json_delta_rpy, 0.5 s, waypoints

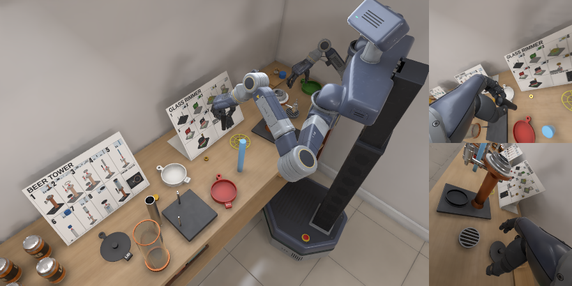R 340 -259 171, 0 0 -100, 57 82 0, 89, tips 15 -5 124, 24 99 125, 6 99 126, -10 40 66, -21 40 59. L 417 380 380, 0 0 -100, -97 -25 0, 14, tips 15 -32 124, 24 -61 125, 5 -61 125, -10 -43 56, -22 -42 51. Base. Camera -39 1092 1196, 38 -53 -76, -82 -58 0

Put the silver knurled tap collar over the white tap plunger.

{"right": {"position": {"x": -0.5, "y": 0.0, "z": 0.2}, "rotation": {"roll": 0.0, "pitch": -0.1, "yaw": 0.0}, "grip": 0.92, "thumb": {"thumb_x": 0.1, "thumb_y": 0.0, "thumb_z": 0.0}, "index": {"index_x": -0.1, "index_y": 0.5, "index_z": 0.0}, "middle": {"middle_x": 0.0, "middle_y": 0.2, "middle_z": 0.0}, "ring": {"ring_x": 0.0, "ring_y": 0.0, "ring_z": -0.4}, "little": {"little_x": 0.3, "little_y": 0.0, "little_z": 0.0}}, "left": {"position": {"x": -0.6, "y": 0.1, "z": 0.3}, "grip": 0.01, "thumb": {"thumb_x": 2.6, "thumb_y": -32.1, "thumb_z": -14.0}, "index": {"index_x": -3.2, "index_y": 15.8, "index_z": -6.2}, "middle": {"middle_x": 0.2, "middle_y": 16.1, "middle_z": -7.9}, "ring": {"ring_x": -0.3, "ring_y": 0.6, "ring_z": 0.2}, "little": {"little_x": 0.4, "little_y": 0.1, "little_z": 0.3}}, "base": {"forward": 3.9, "left": -1.9, "turn_left": 8.1}}
